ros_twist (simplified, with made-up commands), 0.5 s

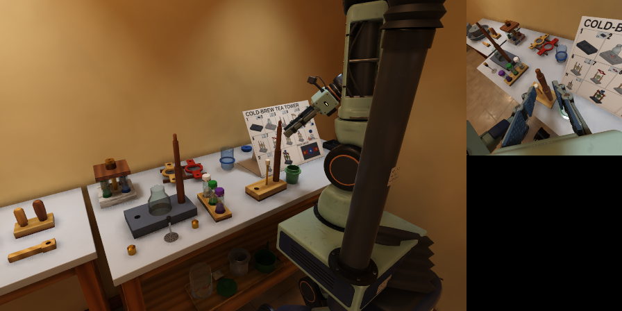R 369 -140 987, 50 49 -72, 71 -71 0, 42. Base. Camera -260 537 1278, 76 -51 -40, -56 -83 -1

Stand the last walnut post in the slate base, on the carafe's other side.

twist: {linear: {x: -0.001, y: 0.003, z: -0.010}, angular: {x: 0.00, y: -0.01, z: -0.10}}
gripper: {position: 0.042}
cmd_vel: {linear: {x: 0.000, y: 0.000}, angular: {z: 0.000}}
